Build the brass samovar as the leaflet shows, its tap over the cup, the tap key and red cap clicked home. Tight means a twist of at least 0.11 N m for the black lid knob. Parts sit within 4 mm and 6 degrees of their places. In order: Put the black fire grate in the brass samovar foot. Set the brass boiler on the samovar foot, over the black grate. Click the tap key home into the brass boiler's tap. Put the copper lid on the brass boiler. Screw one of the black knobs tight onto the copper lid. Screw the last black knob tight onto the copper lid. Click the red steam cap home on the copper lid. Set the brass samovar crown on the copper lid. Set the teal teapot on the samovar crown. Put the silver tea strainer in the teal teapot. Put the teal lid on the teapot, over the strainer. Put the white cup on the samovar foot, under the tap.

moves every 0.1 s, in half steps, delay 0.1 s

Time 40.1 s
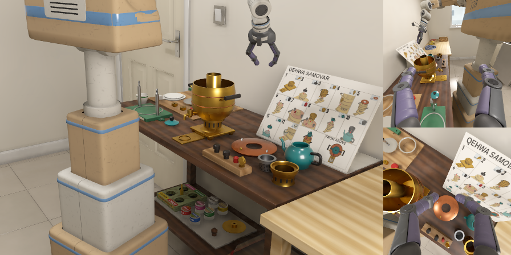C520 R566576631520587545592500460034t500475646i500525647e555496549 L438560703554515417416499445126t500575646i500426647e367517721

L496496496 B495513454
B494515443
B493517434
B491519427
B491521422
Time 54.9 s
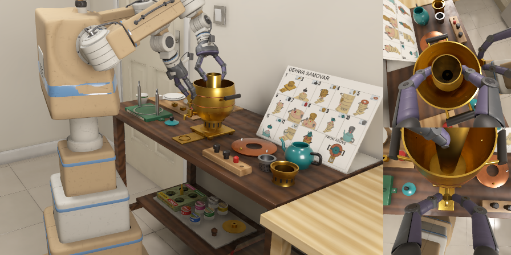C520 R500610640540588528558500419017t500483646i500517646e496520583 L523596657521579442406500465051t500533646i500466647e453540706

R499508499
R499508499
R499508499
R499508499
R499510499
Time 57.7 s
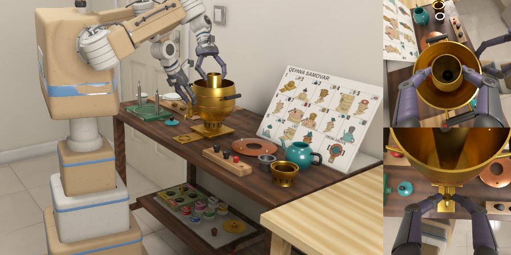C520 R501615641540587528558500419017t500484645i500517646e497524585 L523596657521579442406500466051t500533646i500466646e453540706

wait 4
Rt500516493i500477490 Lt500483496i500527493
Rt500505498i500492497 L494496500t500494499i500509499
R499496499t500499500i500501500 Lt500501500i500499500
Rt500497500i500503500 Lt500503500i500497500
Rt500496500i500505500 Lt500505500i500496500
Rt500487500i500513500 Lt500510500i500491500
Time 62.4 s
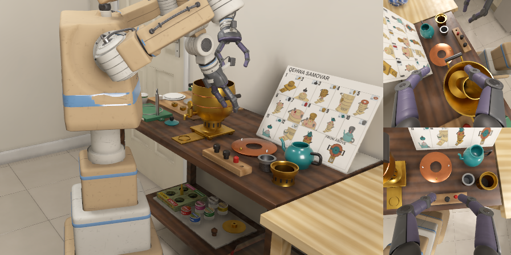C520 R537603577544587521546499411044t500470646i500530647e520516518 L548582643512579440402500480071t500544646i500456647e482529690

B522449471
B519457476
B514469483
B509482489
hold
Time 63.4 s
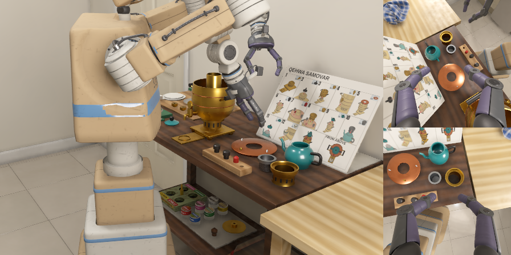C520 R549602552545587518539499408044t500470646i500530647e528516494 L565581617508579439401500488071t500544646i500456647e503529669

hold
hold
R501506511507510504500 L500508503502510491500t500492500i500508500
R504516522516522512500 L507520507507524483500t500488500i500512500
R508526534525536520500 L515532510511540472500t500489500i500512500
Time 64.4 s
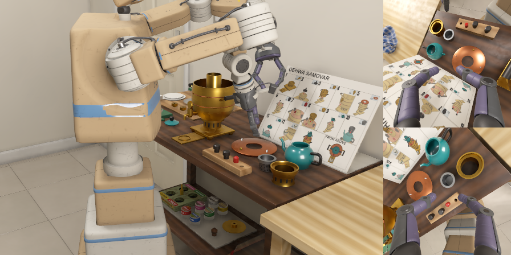C520 R553614566531591529482535408044t500470646i500530647e534529496 L572595622505584446419535547034t500527645i500476645e507530662

R511536550534568543500 L511548518516580455500
R511538550533568548500 L505550518516582455500
R512540553531570549500 L498550520517584457500
R513540552526568550500 L491548519517582459500t500501500
R511542550523566550500 L486546519516584461500e508520497
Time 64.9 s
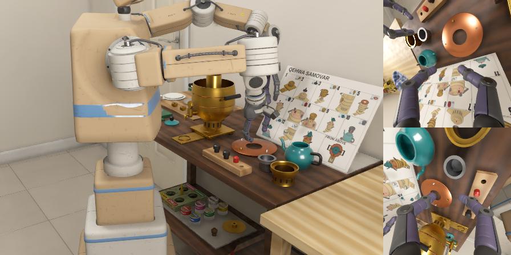C520 R556626581513590542415532458044t500470646i500530647e538549501 L574610628503590457498543590043t500530646i500471647e510534657

R511540548520560547500 L479544521513584464500e506524500
R510540543515552543500 L471546520515588465500e504522504
R508536536510540533500 L466544518514588467500e501518511
R504530525505526521500 L463542518514588469500e499514516
R501526511502512510500 L463544518514588472500e501518514
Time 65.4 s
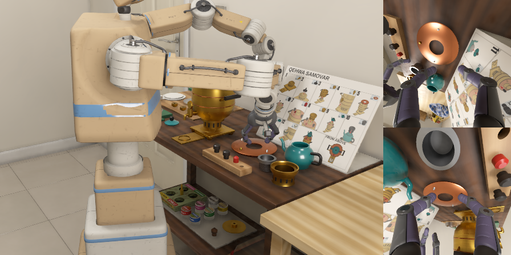C520 R559636592501587549400502499044t500470646i500530647e537561509 L568623633501594466572523565044t500531646i500470647e509537661

R500514503 L464544519513586474500e499520513
L466544518513580477500e499526513
R497498497501500499500 L468542515510570480500e498530511
L474538511508558485500e502530507
L481530507505536491500e501524501
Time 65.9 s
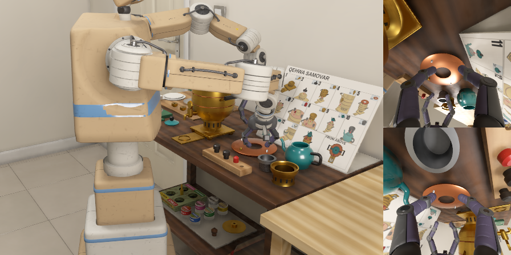C520 R559638593501587550400500501044t500470646i500530647e537563510 L560634638500597474600502507044t500531646i500470647e508543666

R499496499 L489526503504518496500e504524496
L494512500501506499500
L496502499
hold
hold
hold
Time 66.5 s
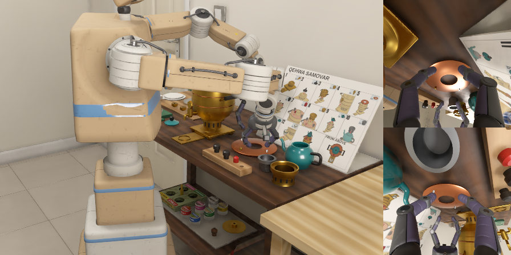C520 R559638593501587550400501501044t500470646i500530647e537563510 L559638639500597475600500499044t500531646i500470647e508545667

hold
hold
R498496496 L500496497
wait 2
R497498497
hold
R497500497 L497500497
R497510497 L497510497
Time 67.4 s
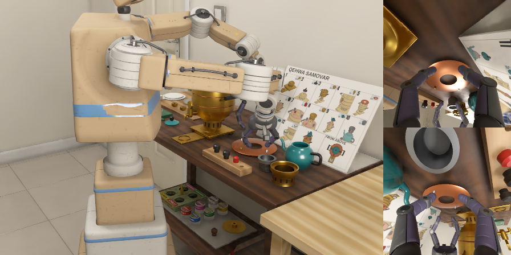C520 R559638593501587550400501501044t500470646i500530647e537563509 L560638639500597475600500499044t500531646i500470647e509545666

R497522497501502501500 L497522500
R497530497 L499530501
R497534497 L500532500
R499532499 L499530499
R497528497 L496526499
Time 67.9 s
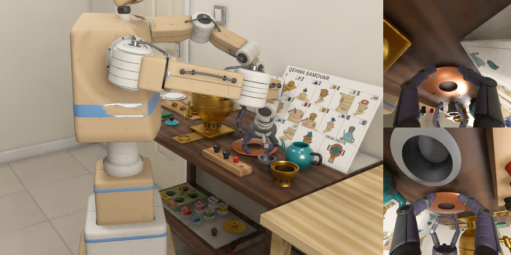C520 R559646592501587550400500502044t500470646i500530647e536568510 L560646639499597475600500498044t500531646i500470647e510551665

R497518497 L497518500501500499500
R497510500 L497512497
R497504500
R497502503 L497502495
R499502507 L497502489
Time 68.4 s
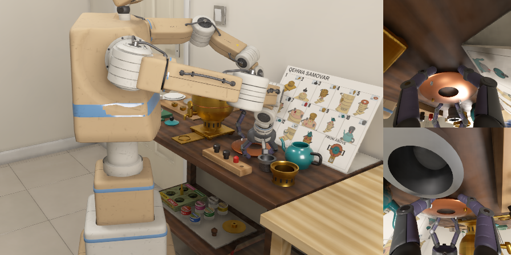C520 R559649593501586550400500502044t500470646i500530646e535570511 L560649639500597476600500499044t500531646i500470646e510553664

R498502511 L496502483
R496502513 L498502482
R495502514t500499501 L496502480i500499501
R496502513i500501501 L496502483
R496502513 L495502482
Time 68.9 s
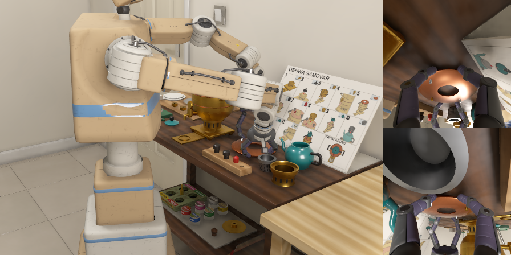C520 R560649595501587550400500502043t500470646i500530646e534569514 L560649637500597477600500499044t500531646i500471646e510553663

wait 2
R494502513t500498501i500500502 Li500498501
hold
R494498513 L498498482
R496484513t500498501 L498484482
R498466511t500498501 L499464483
R505438512 L507440483i500499501
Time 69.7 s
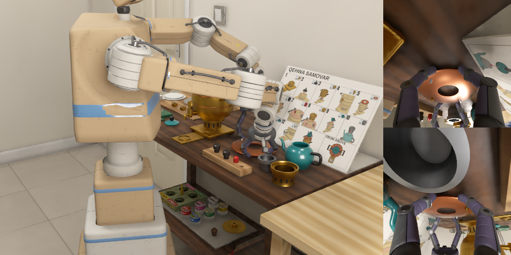C520 R560648595501587549400500502045t500469646i500531647e535568514 L560648637500597477600500499046t500532646i500469647e510551663

R513420509 L513424479t500499499
R523414507503498500500 L523416477497500500500
R527414506 L527416476t500498499
R524412506 L524416476497500500500
R519410506504498501500 L516412476t500499500i500502500
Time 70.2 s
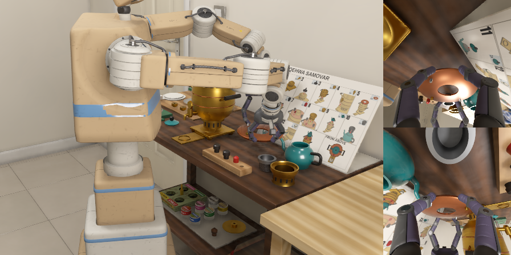C520 R566630594501587549400500501045t500469647i500531647e536556514 L566630636500597477600500500047t500532646i500468647e511541658

R502408507i500499500 L500410479497500500500t500496499i500508498
R484412509503498500500t500500499i500499499 L482414481497498500500t500492499i500513497
R467414510503498500500e496450496 L465416482i500514497
R454418513503496500500 L454420486i500512497
R446426516t500501500 L446430489497500500500i500510498
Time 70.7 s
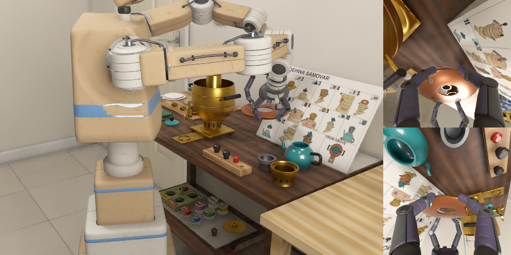C520 R565611593500587549400500500046t500468646i500530646e536545512 L565611635501597477600500502044t500532646i500471646e508530659

R442438520t500503500i500496500 L443440492t500494499i500507499
R443454525t500507499i500489498 L445454496t500496499i500505499
R452470527t500512498i500483496 L453470498i500504499
R470482522i500483496 L470484495t500497499i500503499
R485488516504498501500t500510498i500486497 Lt500494499i500506499
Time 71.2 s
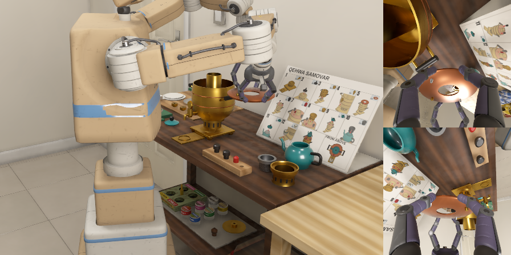C520 R553599596500587549400500499042t500470646i500528646e536539510 L551598638501597477600500503045t500532646i500470646e498521672

Rt500507498i500490498 Lt500491498i500511498
Rt500505499i500493499 Lt500489498i500515497
R494492510t500503500i500496500 Li500514497
R492484512t500502500i500497500e498494511 L496484483t500490498i500512497e507496493
R492468512e498484514 L496468483t500492499i500510498e511486494
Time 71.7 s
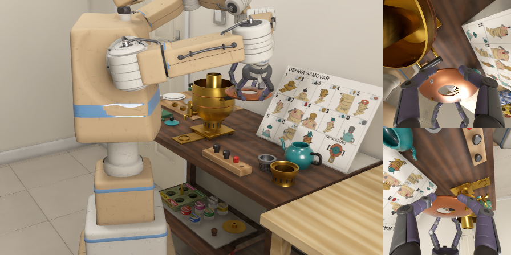C520 R552598596499587549400500498043t500469646i500529646e536538510 L551598638501597477600500503043t500531646i500472646e498521672

R495452512e498472514 L498452485t500494499i500507499e511476494
R495440512t500504500i500495500e497464516 L499442483t500495499i500506499e512470492
R494438510i500493499e495460517 L498440482t500495499i500505499e512470489
R494442510t500505499e495460514 L496444483e512470489
R495452512t500504499i500494499e498466514 L498452485t500494499i500507499e511474491
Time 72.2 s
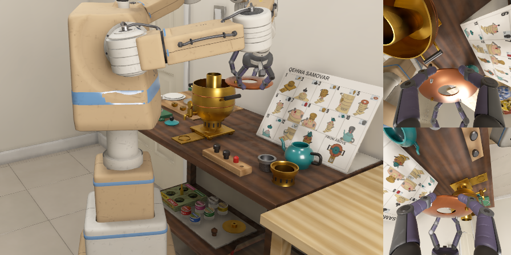C520 R552587596499587549400500498044t500469646i500530646e535531511 L551587638501597477600500503045t500532646i500471646e499514672

R495464512t500503500i500495500e498474514 L498464485t500493499i500509499e514482494
Re499490513 Le512496495
hold
R494496510 Lt500494499i500507499
Rt500502500i500496500 Lt500495499i500506499
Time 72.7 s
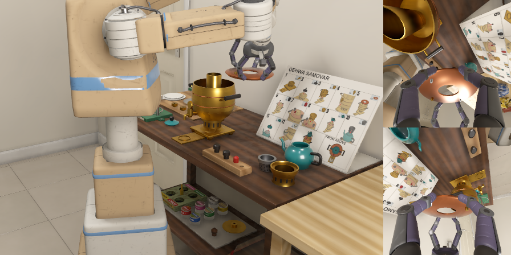C520 R552581596499587549400500498044t500470646i500530646e535525512 L551581638500597477600500503044t500532646i500471646e500510673

Ri500497500 L498492482t500496499i500504499
Rt500501500 Lt500497499
Ri500498500 B497506500
Lt500493499i500508499 B493516499
Lt500490498i500512497 B487527499
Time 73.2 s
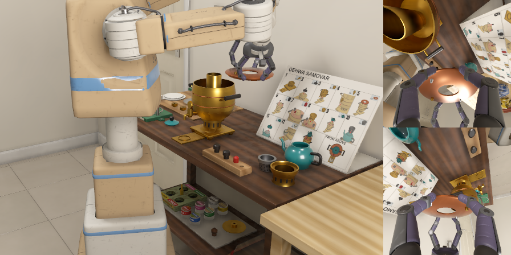C520 R551581597499587549400500498045t500469646i500530646e534526514 L550580639500597477600501503045t500532646i500471646e498510675

Lt500489498i500514497 B482536499
Ri500497500 Lt500490498i500513497 B478545499
Lt500492499i500511498 B477549499
Ri500496500 Lt500493499i500509499 B476552499
Rt500502500 Lt500494499i500508499 B476550499
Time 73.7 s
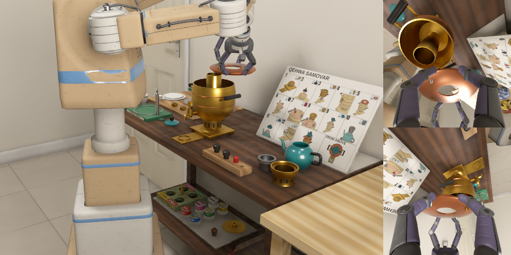C520 R536581619499587549400500499045t500469646i500530646e519525534 L535580661500597477600500503044t500531646i500471646e484510696

Lt500495499i500507499 B477547499
Li500506499 B480540499
Ri500497500 Lt500496499i500505499 B486530499
B491520500
Rt500501500i500498500 Lt500495499i500506499 B496509500
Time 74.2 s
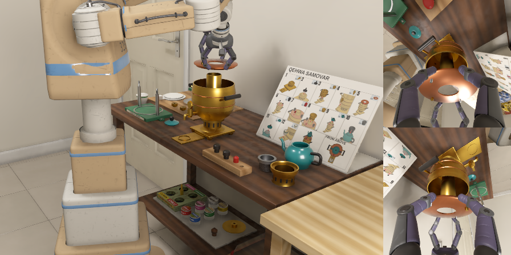C520 R524581636500587549400500499044t500469646i500530646e507526551 L523580678500597477600500502045t500532646i500470646e473510712

Lt500493499i500509499
Lt500492499i500510498
Rt500502500i500497500
Ri500496500 Lt500493499
Lt500495499i500507499
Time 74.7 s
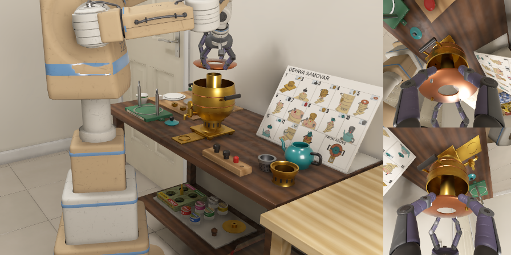C520 R524581636499587549400500499045t500469646i500530646e507525552 L523580678500597477600500502044t500532646i500471646e473510713

Li500505499
Lt500496499i500504499
Ri500497500
Lt500495499i500506499
Lt500492498i500510498
R494500510503498500500 L496500483t500491498i500512498
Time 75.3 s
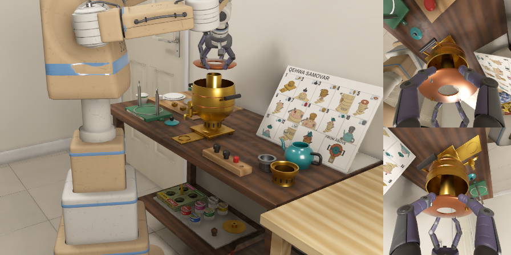C520 R524581636499587549400500499044t500469646i500530646e507525552 L523580678500597477600500502045t500532646i500470646e473510713

R494510510 L496512480499500499500
R495518509e500508503 L496518480e504510498
R495516509i500498500e500504500 L498518482t500493499i500510498e504508498
R494510510e500502503 L498510482i500509498e504502496
Rt500501500 Lt500494499i500508499
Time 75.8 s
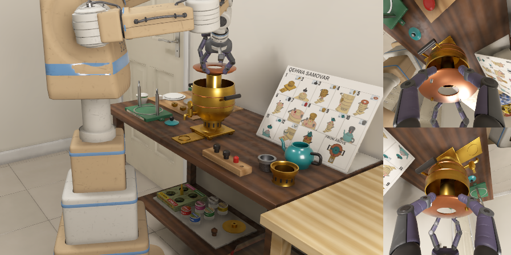C520 R524586635499587549400500499045t500469646i500530646e507527551 L523585677501597477600500503044t500531646i500471646e473512714

hold
Rt500502500i500497500 Lt500494499i500507499
Ri500496500
Rt500503499 Lt500495499i500507499
hold
L496496483
Ri500495499
Rt500504500i500493499 Lt500494499
R495494512504498498500t500505499i500492498 L498496485496500499500i500508499
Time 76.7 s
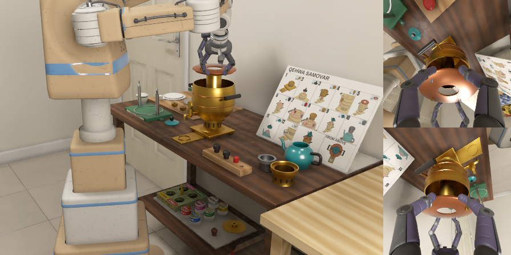C520 R524586635499587549400500498044t500469646i500530646e507527551 L523585677501597477600500503045t500532646i500471646e473512714

R495496512503498497500t500506499i500491498 L495500485494500498500
R494500513500498497500i500491499 L495506485e497500503
R494506513501498499500i500492499 L495510485i500507499
R495510512 L496512483
R495514509 L498516482t500495499i500506499
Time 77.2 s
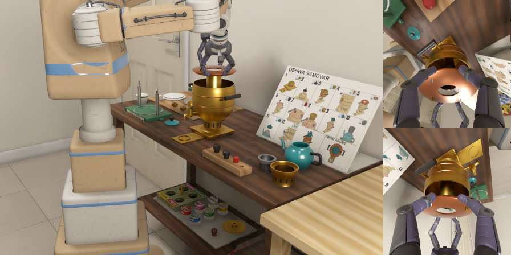C520 R524588636500588548400501497043t500470646i500530646e507528551 L522588677502597476600499504045t500532646i500471646e472513716

R494516510 L499518483
R494518510 L498518485
R495516512t500505499i500493499 L498516485
R495516512 L498516485
R494518510 L498518485
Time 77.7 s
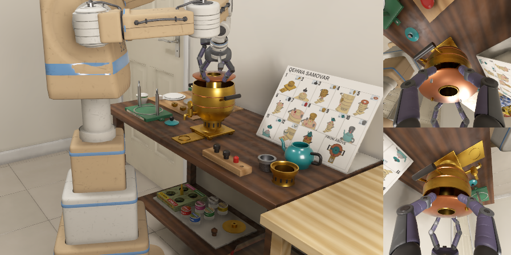C520 R524593636500588548400501497043t500470645i500530646e507531551 L523593677501597476600499504045t500532646i500471646e472515717

R495518509i500492499 L498518485
R495516506 L498516487
R496512504 L498512490
R495508503 L498508490
R496502502 L498502493
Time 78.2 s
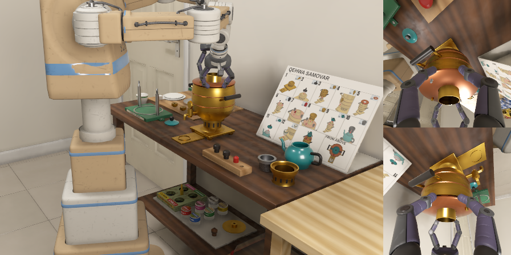C520 R524599635499587548400501497043t500470645i500529646e508535550 L523599677501597475600499504044t500532646i500471646e473519717

L498498493499500499500
Rt500504500i500494500 Lt500496500i500505499
Rt500502500i500496500
Ri500497500 Lt500497500i500504500
Rt500501500i500498500 Lt500498500i500503500
R496494502 L497496495t500499500i500502500
R496494499t500498500i500502500 L499496499t500501500i500499500
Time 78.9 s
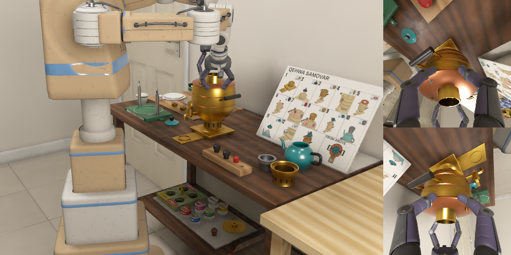C520 R524599635499587549400501497042t500470646i500529646e508535550 L523599677502597475600499504044t500531646i500470647e473519718

R497496492t500495500i500506500 L496498504t500504500i500495500
R498496485t500494500i500507500 L495498512t500505500i500494500
R497482479t500495500 L495482517t500505500
R497456479 L497454516t500502500
R498452482t500499500 L496450510t500501500
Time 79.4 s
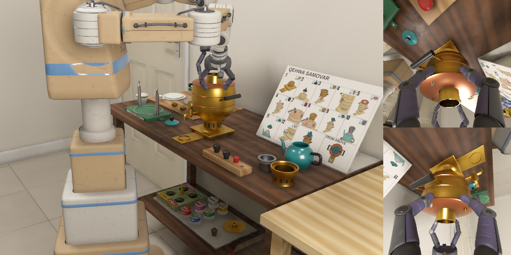C520 R524597632500587549400501497055t500464646i500535646e508533546 L522597681502597475600499504055t500536646i500465647e471517719

R498470490 L496472504
hold
hold
hold
hold
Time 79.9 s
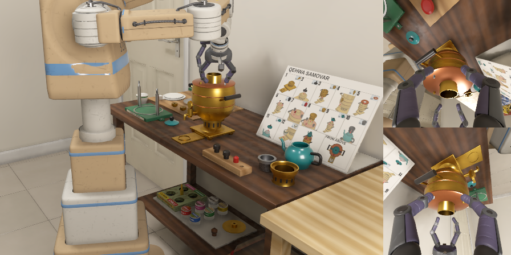C520 R524592631499587549400501497056t500463646i500536646e508531545 L523592682502597475600499504056t500537646i500464647e470515719

hold
hold
hold
R501502484499496499500t500505500i500495500 L491496508
R505506467496492496500 L486494522
R511510446494488492500t500505500 L478494540e480490520
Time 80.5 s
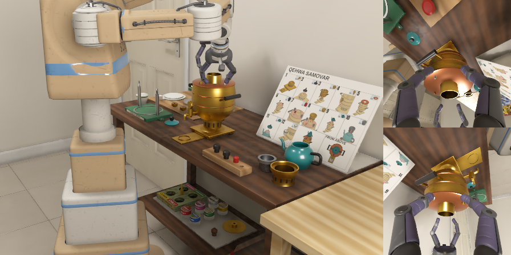C520 R525593628499588548400502494050t500467646i500533646e508531544 L521592684502597475600499504056t500537646i500464647e469515721

R513512428492482491500t500505500i500496500 L473494551e473484524
R518516411489476488500t500501500i500499500 L468492560e466484529
R519520404488472487500t500508498i500488498 L467490564
R517524397486470485500t500502500i500497500 L470492564
R515522399486468485500t500509498i500488497 L473494554
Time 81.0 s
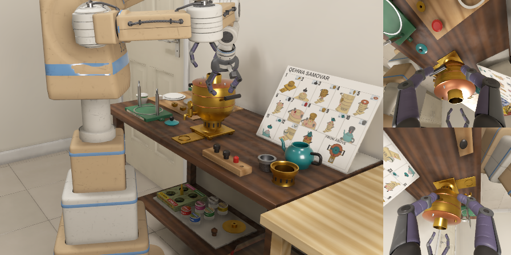C520 R529597609500591541404511475036t500473645i500526646e508531532 L515591698502597474600499504056t500537646i500464647e461513728

R512522396485466487500t500498501i500503501e491486447 L477494544
R510522396484464488500e489474452 L481494534
R504522396484464488500e486476455 L490494518
R501522394484462488500
R497522395484462488500 L497498497
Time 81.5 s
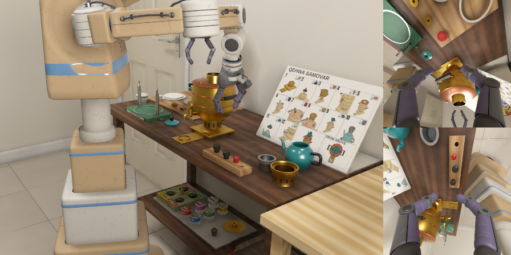C520 R532604582500596528418516445038t500473646i500527646e505527518 L511590708502597474600499504056t500537646i500464647e456512733

R495522397484462491500
R491524399483464493500
R486524399483464493500
R481524398484464494500
R479522401486464495500
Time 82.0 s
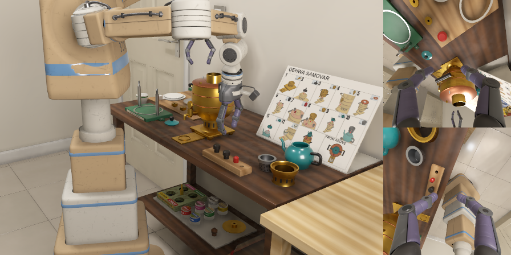C520 R529611552500599513445511417038t500472646i500527646e498526502 L511590707502597475600499504056t500537646i500464647e456512733

R477524402486466495500
R476522406486470498500
R475520416487472499500e475502467
R477518429490478499500e477500472
R483514444493484499500
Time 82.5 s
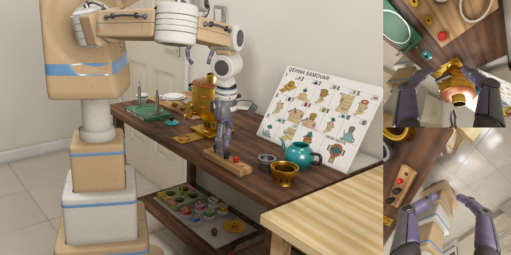C520 R524617531500600503467503406038t500472646i500527646e491528493 L511590707502597475600499504056t500537646i500464647e456512733

R486508458496488499500
R492504476
R495500490497498500500
R497498500
hold
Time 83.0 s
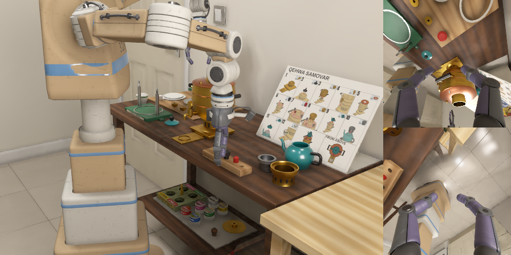C520 R522619523500600500474500403038t500472646i500527646e488528488 L511590707502597475600499504056t500537646i500464647e456512733

hold
hold
R497496503
L497498503
hold
hold
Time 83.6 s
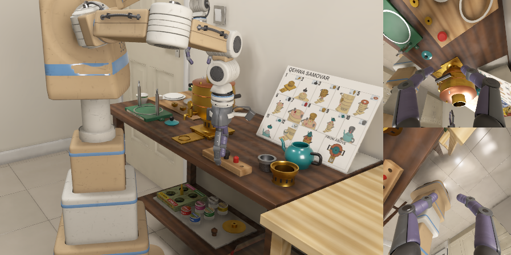C520 R522619523500600499474500403038t500472646i500527646e488528488 L511591708502597475600499504056t500537646i500464647e456512733

hold
B499502504
B497508514
B494516530
B491524545
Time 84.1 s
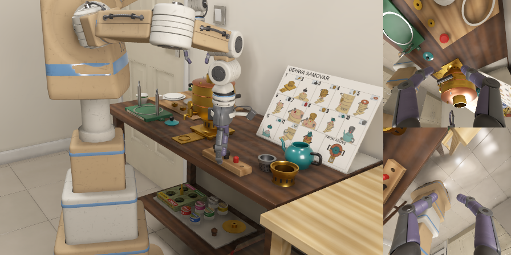C520 R524620530500600500478500402038t500472646i500527646e491528494 L506590714503597475600499508056t500537646i500464647e449512737

B489531557
B487536567
B485539573
B484539574
B485538571
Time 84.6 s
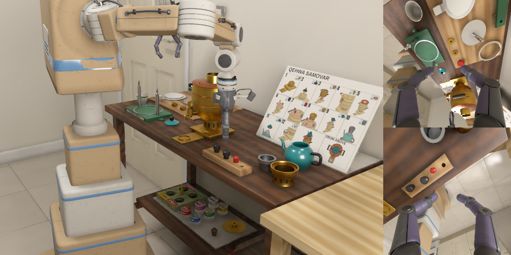C520 R528619569500600499499499400038t500472646i500527646e503528522 L472591745508597476596499529056t500537646i500464647e416512753

B487534564
B489529554
B492522540
B495514526
hold
